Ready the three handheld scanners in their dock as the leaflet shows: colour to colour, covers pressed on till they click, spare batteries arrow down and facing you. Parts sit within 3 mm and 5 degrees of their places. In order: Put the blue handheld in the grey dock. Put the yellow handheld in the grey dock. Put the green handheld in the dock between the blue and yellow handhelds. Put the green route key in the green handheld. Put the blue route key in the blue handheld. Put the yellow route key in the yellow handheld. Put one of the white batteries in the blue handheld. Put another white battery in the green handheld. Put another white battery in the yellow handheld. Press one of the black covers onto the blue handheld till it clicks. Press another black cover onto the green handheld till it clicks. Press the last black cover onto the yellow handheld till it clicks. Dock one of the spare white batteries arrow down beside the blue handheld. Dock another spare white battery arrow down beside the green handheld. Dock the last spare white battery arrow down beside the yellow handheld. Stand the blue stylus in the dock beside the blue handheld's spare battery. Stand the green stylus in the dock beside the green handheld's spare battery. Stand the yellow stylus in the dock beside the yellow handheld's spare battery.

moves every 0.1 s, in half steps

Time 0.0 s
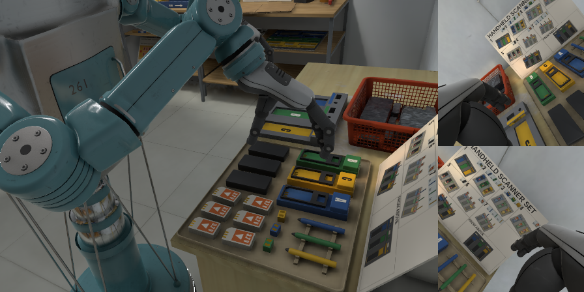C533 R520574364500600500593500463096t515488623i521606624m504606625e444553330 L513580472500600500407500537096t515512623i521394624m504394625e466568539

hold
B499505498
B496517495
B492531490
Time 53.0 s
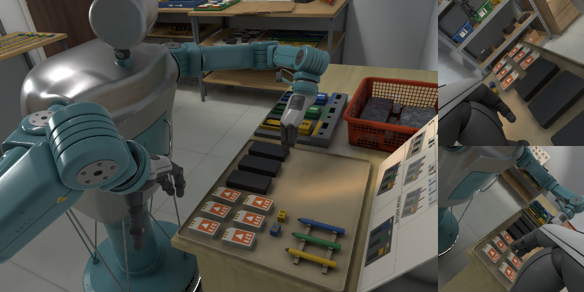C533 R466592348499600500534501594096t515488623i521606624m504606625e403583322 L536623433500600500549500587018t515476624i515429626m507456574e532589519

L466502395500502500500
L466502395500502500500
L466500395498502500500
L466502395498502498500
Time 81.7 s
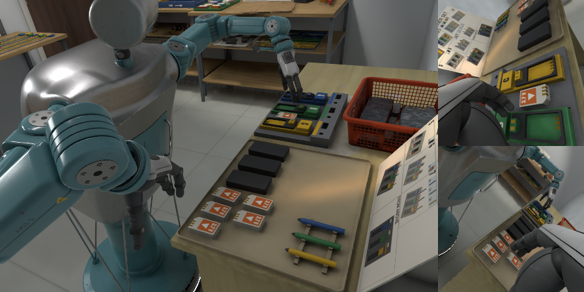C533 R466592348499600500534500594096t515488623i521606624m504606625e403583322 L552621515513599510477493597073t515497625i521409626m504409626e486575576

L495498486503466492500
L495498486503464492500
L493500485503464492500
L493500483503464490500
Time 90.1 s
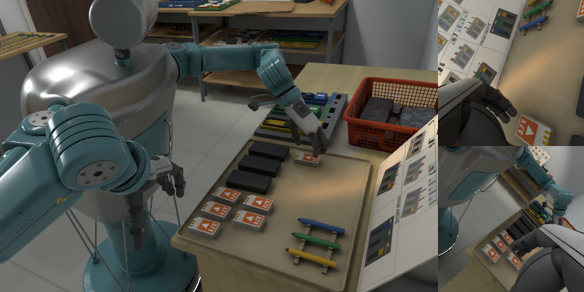C533 R466592348499600500534500594096t515488623i521606624m504606625e403583322 L549628440518597519446494584048t515485625i521422626m504422626e531591523

L500502502497534510500t500497499i500503499m500502499
L500502502497534510500t500499500i500501500m500501500
L500502502497536510500
L500500502497536508500i500499500
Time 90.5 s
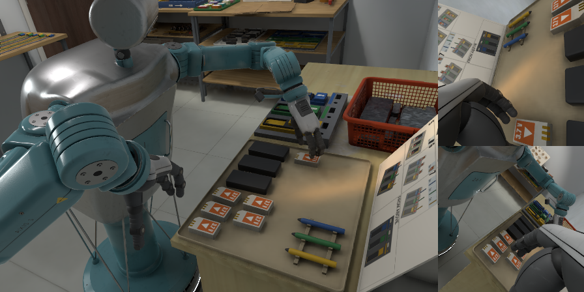C533 R466592348499600500534500594096t515488623i521606624m504606625e403583322 L549629441515598513470492595046t515484625i521423625m504423626e530591528

L502500502497534508500
L502502502497536510500
L500502502497536510500
L500500500497536510500
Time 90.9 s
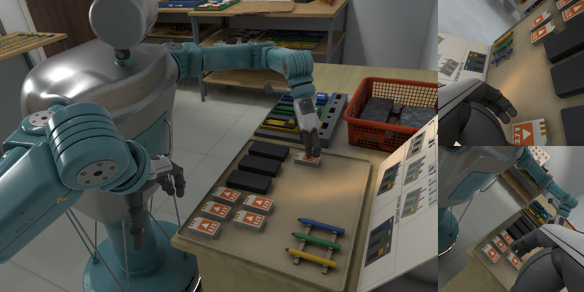C533 R466592348499600500534500594096t515488623i521606624m504606625e403583322 L549629441511599508493493600046t515484625i521423625m504423626e529592530

L502500500497536508500
L502502500497536508500e503500492
L500502502497534508500
L500500500497534508500
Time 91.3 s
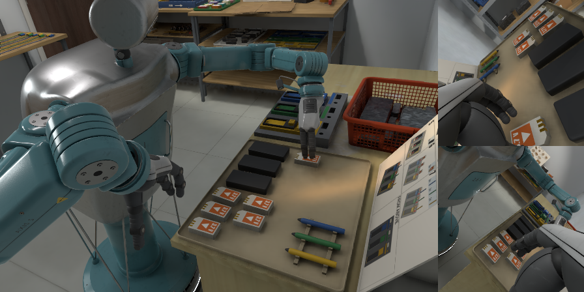C533 R466592348499600500534500594096t515488623i521606624m504606625e403583322 L549629441506600503522496597046t515484625i521423625m504423626e530592528

L500500500497536510500
L502500500497536510500
L502502500497534508500
L500502500498522504500
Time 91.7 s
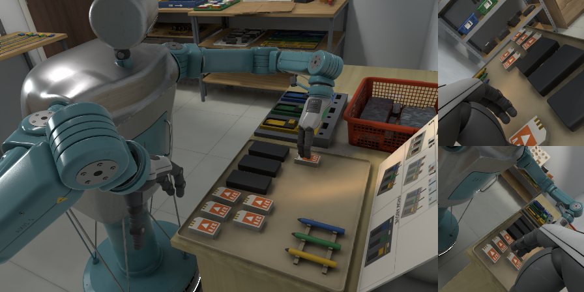C533 R466592348499600500534500594096t515488623i521606624m504606625e403583322 L549629440501600500544500590046t515484625i521423625m504423626e531594523

hold
hold
hold
L502510500502498500500
L502522502
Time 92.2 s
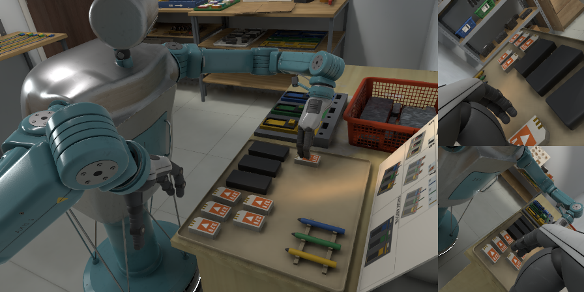C533 R466592348499600500534500594096t515488623i521606624m504606625e403583322 L549630441500600500547500588046t515484625i521423625m504423626e531594522

L502532502502498500500
L500532500t500497500i500502501m500504500
L500524500t500495500i500504501m500506500
L500512500t500495500i500505500m500506500
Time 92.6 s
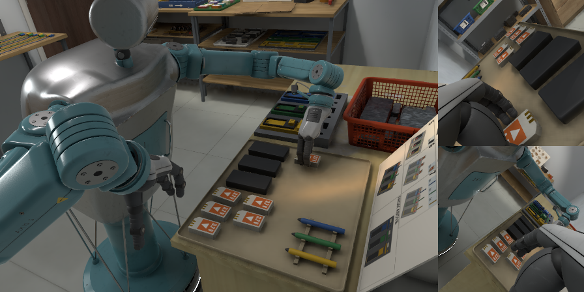C533 R466592348499600500534500594096t515488623i521606624m504606625e403583322 L549636441500600501546500589041t515482625i521424626m504426626e530597522

Lt500495500i500507500m500506500
Lt500495500i500507500m500506500
Lt500500499i500506500m500501500
Lt500493499i500504499m500503499
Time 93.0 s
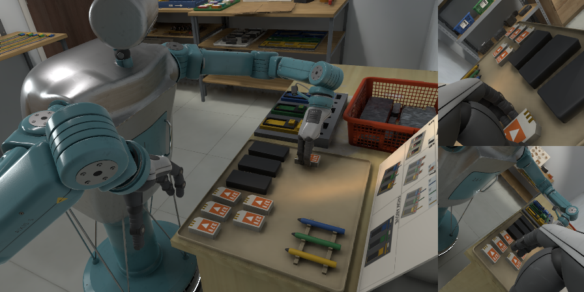C533 R466592348499600500534500594096t515488623i521606624m504606625e403583322 L549637441500600501546500589035t515480625i521430626m504430626e530597522

Lt501485497i500507498m500505498
Lt502478495i500510496m500506497
hold
Li499512497m500508498
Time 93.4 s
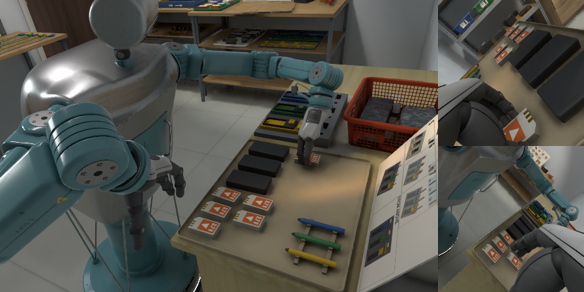C533 R466592348499600500534500594096t515488623i521606624m504606625e403583322 L549637441500600501546499589033t515478624i522430625m504430625e530597522

L500496500
L500476500
L500452502
L503430516e503464510
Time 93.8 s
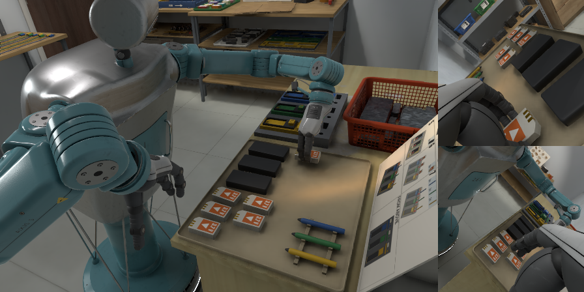C533 R466592348499600500534500594096t515488623i521606624m504606625e403583322 L549632441500600501546500589033t516478624i521431625m504431626e531595522

L503426536e500460524
L507450567
L511482591
L512496605
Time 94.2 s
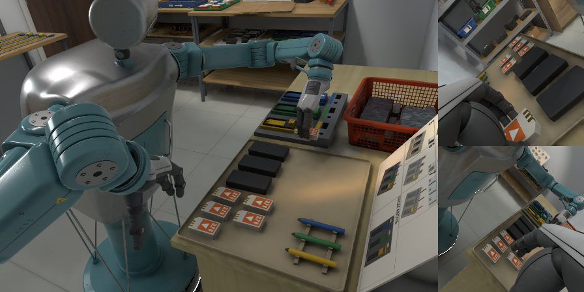C533 R466592348499600500534500594096t515488623i521606624m504606625e403583322 L550621451500600500546499589033t516478624i521431625m504431626e529590532

L512500607
L512500605
L512500605
L512500605e464486557
